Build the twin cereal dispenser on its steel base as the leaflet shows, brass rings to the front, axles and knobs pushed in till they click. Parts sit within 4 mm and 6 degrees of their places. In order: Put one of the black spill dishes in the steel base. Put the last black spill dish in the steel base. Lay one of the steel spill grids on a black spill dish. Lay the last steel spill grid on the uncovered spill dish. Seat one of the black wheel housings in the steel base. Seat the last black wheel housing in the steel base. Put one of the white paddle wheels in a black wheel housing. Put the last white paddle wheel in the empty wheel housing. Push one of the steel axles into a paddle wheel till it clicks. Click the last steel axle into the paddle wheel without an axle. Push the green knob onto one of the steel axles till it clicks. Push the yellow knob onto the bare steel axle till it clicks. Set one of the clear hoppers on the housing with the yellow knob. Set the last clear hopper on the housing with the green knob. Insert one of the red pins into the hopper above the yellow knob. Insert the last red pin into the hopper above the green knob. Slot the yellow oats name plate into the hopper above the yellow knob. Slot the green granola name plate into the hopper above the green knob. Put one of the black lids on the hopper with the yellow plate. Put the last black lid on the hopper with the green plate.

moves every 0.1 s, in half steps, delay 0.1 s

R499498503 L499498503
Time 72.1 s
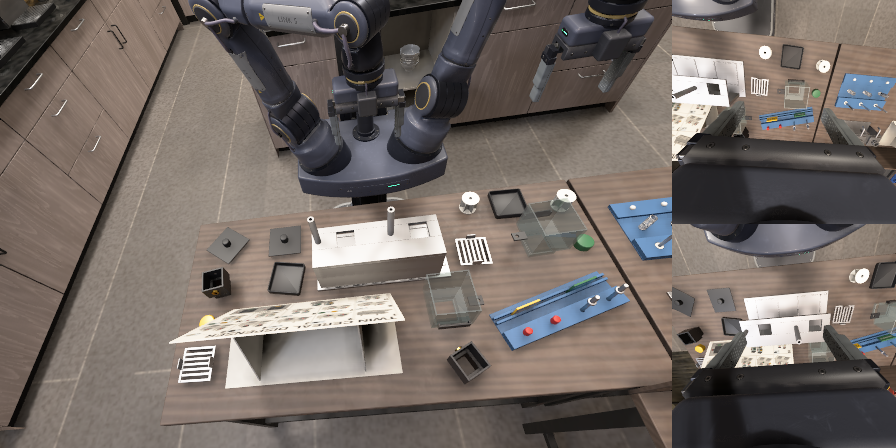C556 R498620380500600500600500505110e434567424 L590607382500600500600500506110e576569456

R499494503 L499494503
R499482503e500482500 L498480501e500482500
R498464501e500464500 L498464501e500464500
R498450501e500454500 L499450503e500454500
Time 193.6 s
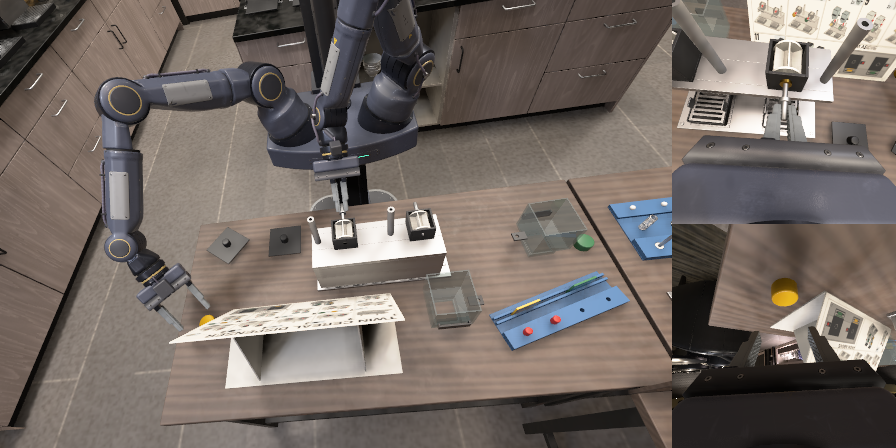C556 R385691315548571448573499568066e368599404 L480672372504571430400500494008e506558423

L504498471
L505498478
L504498480
L504502480
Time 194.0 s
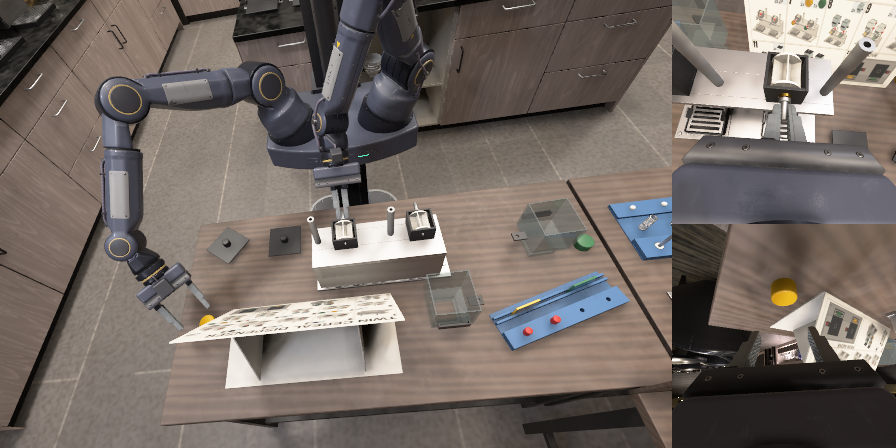C556 R385691315548570448573500568066e368599404 L480671367504572430400500494008e508559420

L504502480
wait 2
L504502489
L503502496496498500500
L501502502
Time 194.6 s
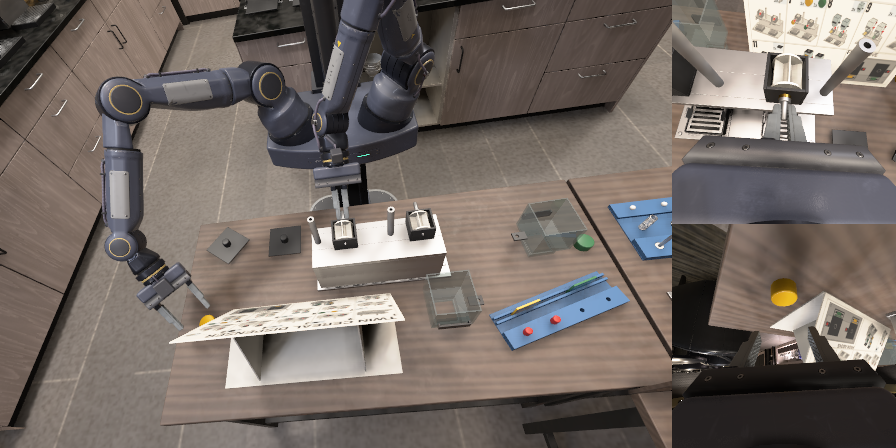C556 R385691315548570448573500568066e368599404 L480671367504572430400500494008e508559420

L503500505
L503500505
hold
hold
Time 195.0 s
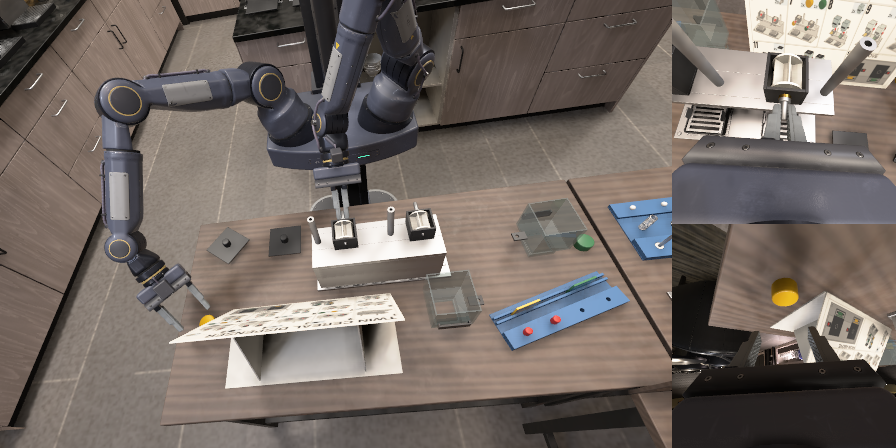C556 R385691315548571448573499568066e368599404 L480672367505570429400500494008e507559420

hold
hold
L500498504
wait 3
L502500504500500500518
hold
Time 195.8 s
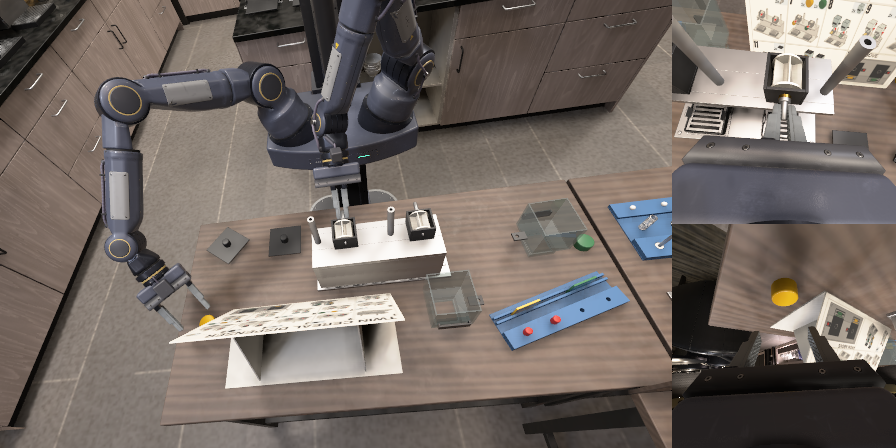C556 R385691315548571448573499568066e368599404 L480672367505570429400500493008e507559421

hold
hold
hold
hold
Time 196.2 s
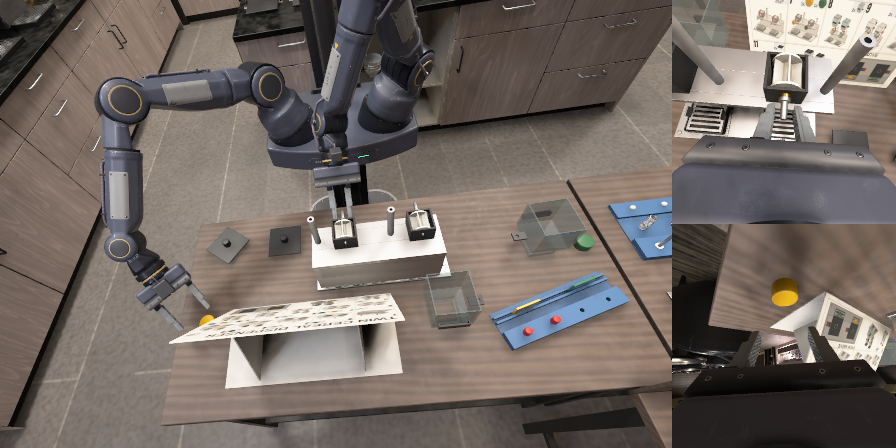C556 R385691315548571448573499568066e368599404 L480672368505570429400500494026e507559421

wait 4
L503498501
hold
L503498501
hold
hold
L501480520
L505460538502498504500
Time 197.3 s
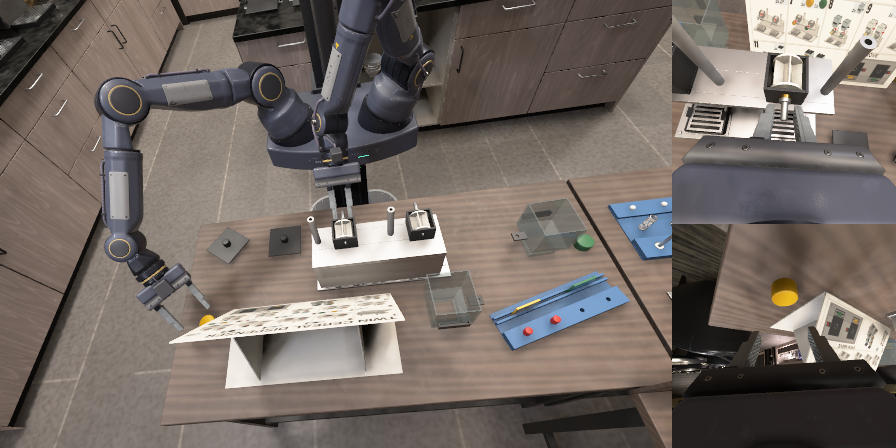C556 R385691315548571448573499568066e368599404 L480671368505571429400500493026e508558422

L528446538508486516500
L558444523516472532503
L585450505523462542500
L599458493524456544507
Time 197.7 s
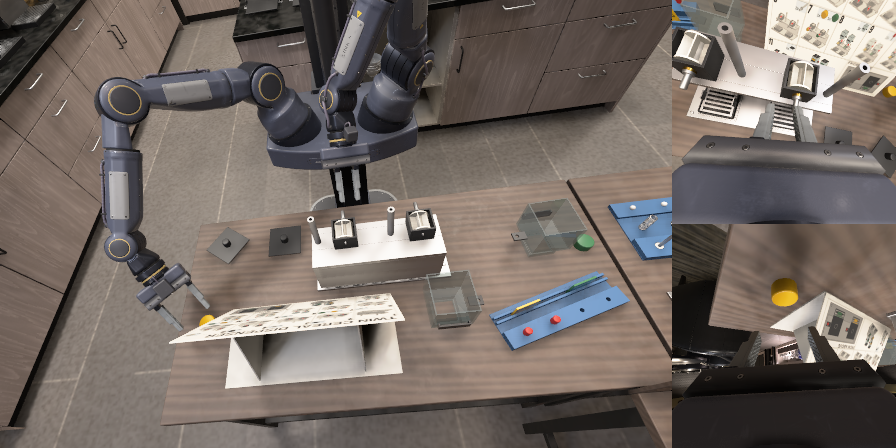C556 R385691315549570448573499568066e368599404 L487661373502576435403486480026e521552430

L607468487521452543500
L614472486516450541505
L619478488511452537500
L620482490510454533504
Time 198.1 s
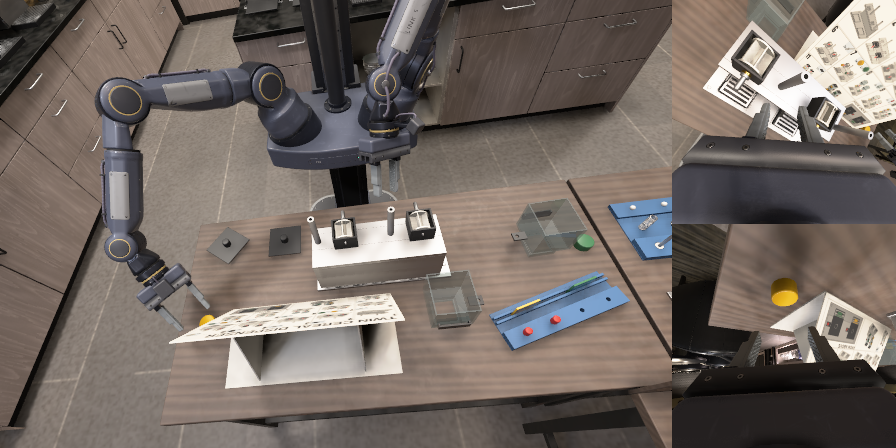C556 R385691315549571448573499568066e368599404 L512654370497585447427462443038e549549445

L626486489507452532500
L624490490506454530504
L626492489505454529500
L623494491504458527504
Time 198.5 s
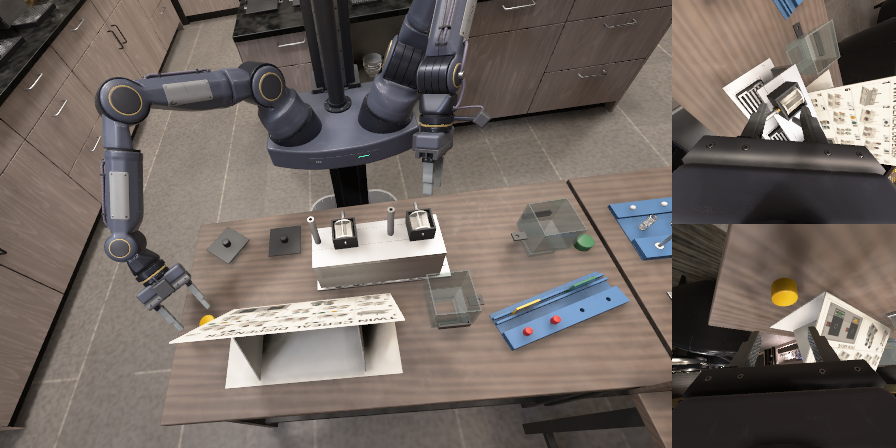C556 R385691315549571448573499568066e368599404 L535652368495586450456453424046e556550453

L625496492502460526500
L629498494502462526504
L629502494501464524500
L625506496499466525504
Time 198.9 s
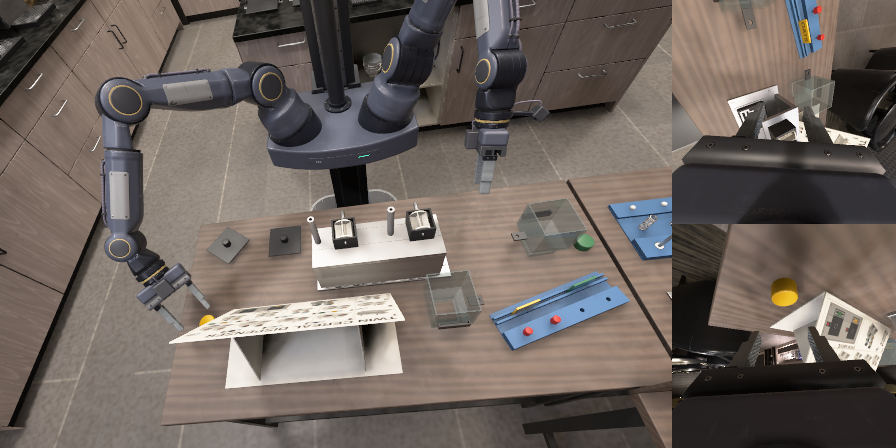C556 R385691315548571448573500568066e368599404 L561651366493586450488449415054e559551456

L628508497499466525500
L629508499499468525505
L626510498498470523500
L624514499498472523503
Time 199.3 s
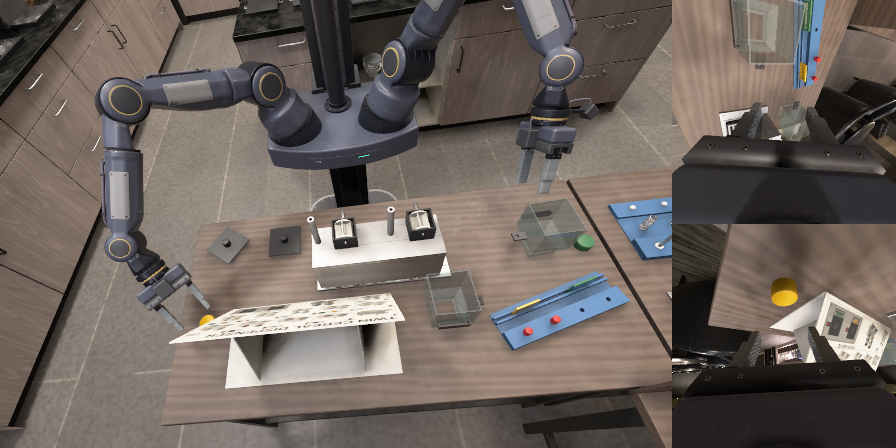C556 R385691315548571448573500568066e368599404 L591653365489584447521450416063e566555448

L624518499499470525500
L623526497498468528500e553546445
L615538494497462530500
L606552490497458535500
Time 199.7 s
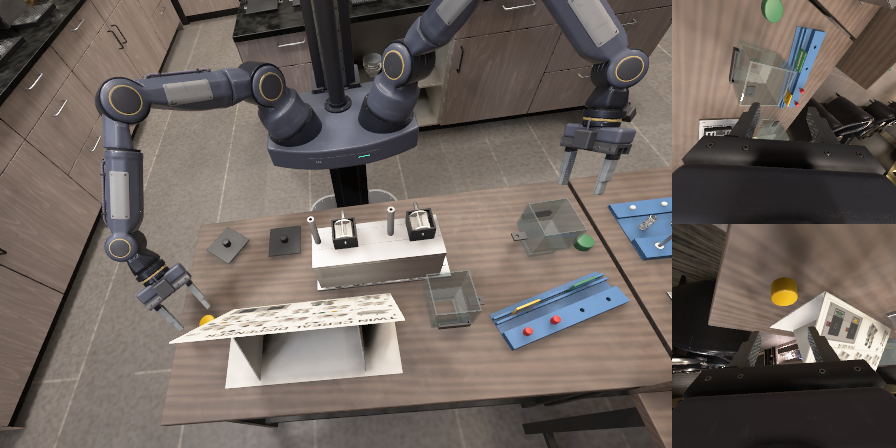C556 R385691315548571448573500568066e368599404 L613658364486582444545455423066e573561440

L592568488498452541500
L574582483498450546500
L551592481499448547500
L530594479501452547500
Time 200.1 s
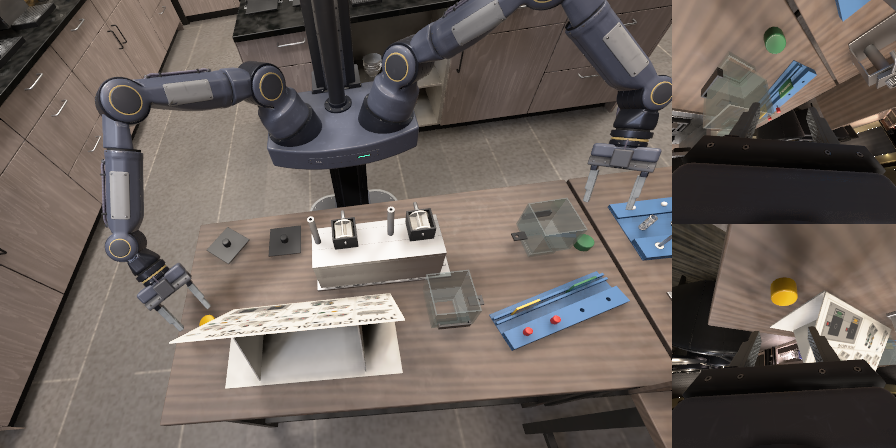C556 R386691315548571448573500568066e368599404 L631673361482576438579474444066e587577430

L511582481502460539500
L502564486501470529500
L498540492500480518500
L496524497501488511500
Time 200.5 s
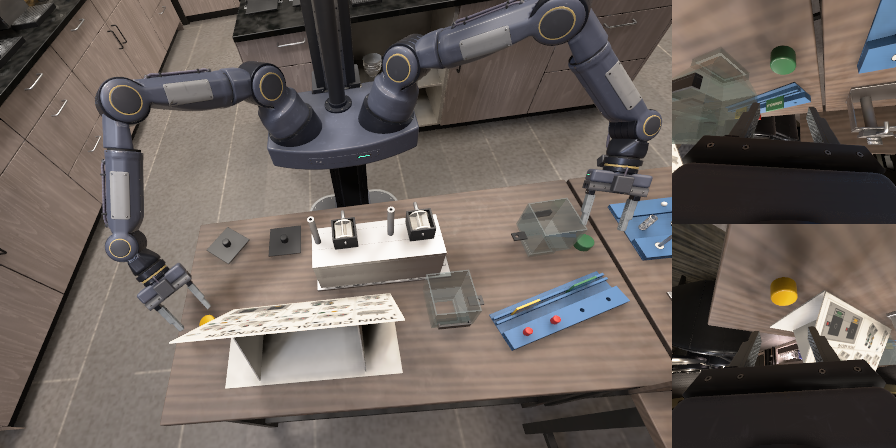C556 R386691315548571448573500568066e368599404 L634690357479571433595498468066e596594425

L497508499500494504500
L497502499
hold
hold
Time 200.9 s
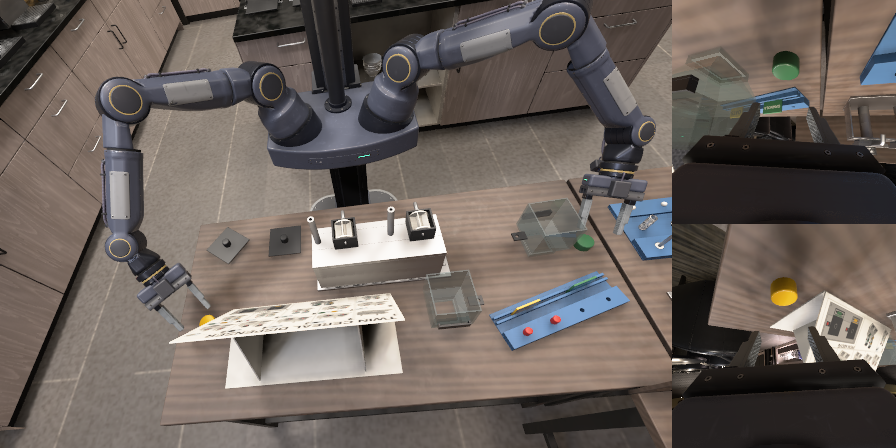C556 R386691315548571448573500568066e368599404 L634691357480571432596500471066e597595425

hold
hold
hold
L496498502
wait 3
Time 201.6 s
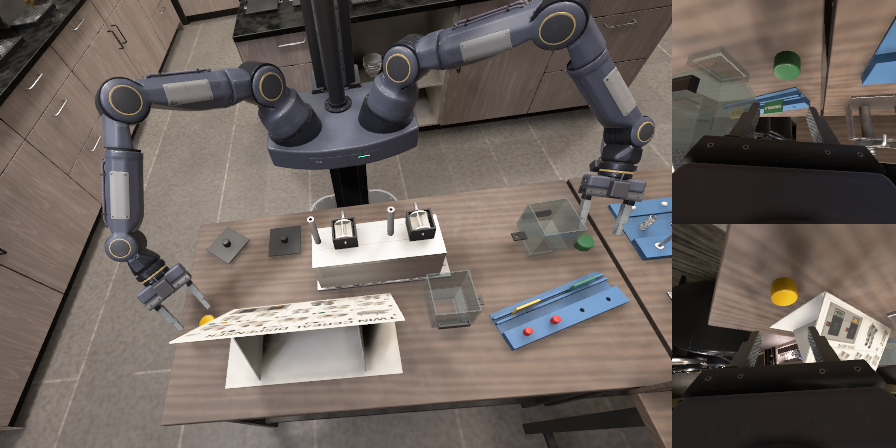C556 R386691315548571448573500568066e368599404 L633691357480571433596500471066e597594425

L500518504
L500540504
L500556504e513544487
L501552502
L499546503
